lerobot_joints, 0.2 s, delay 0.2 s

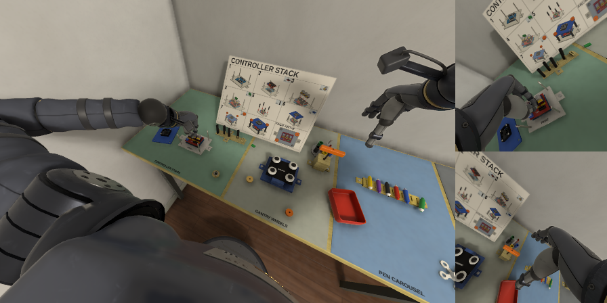R joints 84 42 -58 115 -118 103 -119, 524 -158 1093, 0 0 -100, 100 0 0, 96, tips 15 -12 123, 21 106 124, 4 106 125, -13 107 122, -28 104 102. L joints 18 93 -34 132 46 -51 59, 435 353 902, 5 0 -100, -100 0 -5, 0, tips 15 -41 124, 17 -53 126, 6 -44 68, -10 -41 60, -21 -40 55. Torso joints 658. Head 27 53. Camera 116 33 1360, 53 27 -80, 45 -89 0
{"right_j1.pos": 84.3, "right_j2.pos": 41.7, "right_j3.pos": -57.8, "right_j4.pos": 115.3, "right_j5.pos": -117.8, "right_j6.pos": 103.0, "right_j7.pos": -118.5, "right_grip.pos": 100, "right_thumb_x.pos": 14.9, "right_thumb_y.pos": -12.0, "right_thumb_z.pos": 123.1, "right_index_x.pos": 21.1, "right_index_y.pos": 105.6, "right_index_z.pos": 124.2, "right_middle_x.pos": 4.0, "right_middle_y.pos": 106.3, "right_middle_z.pos": 125.3, "right_ring_x.pos": -12.5, "right_ring_y.pos": 106.7, "right_ring_z.pos": 121.6, "right_little_x.pos": -28.1, "right_little_y.pos": 104.3, "right_little_z.pos": 102.2, "left_j1.pos": 18.4, "left_j2.pos": 92.6, "left_j3.pos": -34.4, "left_j4.pos": 132.5, "left_j5.pos": 46.3, "left_j6.pos": -50.5, "left_j7.pos": 58.8, "left_grip.pos": 0, "left_thumb_x.pos": 14.8, "left_thumb_y.pos": -41.3, "left_thumb_z.pos": 123.8, "left_index_x.pos": 17.1, "left_index_y.pos": -52.9, "left_index_z.pos": 125.5, "left_middle_x.pos": 6.4, "left_middle_y.pos": -44.2, "left_middle_z.pos": 67.5, "left_ring_x.pos": -9.7, "left_ring_y.pos": -41.1, "left_ring_z.pos": 60.5, "left_little_x.pos": -21.5, "left_little_y.pos": -40.2, "left_little_z.pos": 54.8, "t1.pos": 657.5, "pan.pos": 27.0, "tilt.pos": 53.3}

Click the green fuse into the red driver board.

{"right_j1.pos": 84.3, "right_j2.pos": 41.7, "right_j3.pos": -57.8, "right_j4.pos": 115.4, "right_j5.pos": -117.7, "right_j6.pos": 103.0, "right_j7.pos": -118.5, "right_grip.pos": 100, "right_thumb_x.pos": 14.9, "right_thumb_y.pos": -12.0, "right_thumb_z.pos": 123.1, "right_index_x.pos": 21.1, "right_index_y.pos": 105.6, "right_index_z.pos": 124.3, "right_middle_x.pos": 3.9, "right_middle_y.pos": 106.3, "right_middle_z.pos": 125.3, "right_ring_x.pos": -12.6, "right_ring_y.pos": 106.7, "right_ring_z.pos": 121.6, "right_little_x.pos": -28.2, "right_little_y.pos": 104.3, "right_little_z.pos": 102.2, "left_j1.pos": 18.4, "left_j2.pos": 92.6, "left_j3.pos": -34.4, "left_j4.pos": 132.5, "left_j5.pos": 46.4, "left_j6.pos": -50.5, "left_j7.pos": 58.7, "left_grip.pos": 34, "left_thumb_x.pos": 13.7, "left_thumb_y.pos": -7.1, "left_thumb_z.pos": 126.9, "left_index_x.pos": 14.7, "left_index_y.pos": -93.3, "left_index_z.pos": 126.9, "left_middle_x.pos": 6.4, "left_middle_y.pos": -43.2, "left_middle_z.pos": 71.7, "left_ring_x.pos": -9.7, "left_ring_y.pos": -41.1, "left_ring_z.pos": 62.5, "left_little_x.pos": -21.5, "left_little_y.pos": -40.2, "left_little_z.pos": 56.7, "t1.pos": 657.5, "pan.pos": 26.9, "tilt.pos": 53.3}
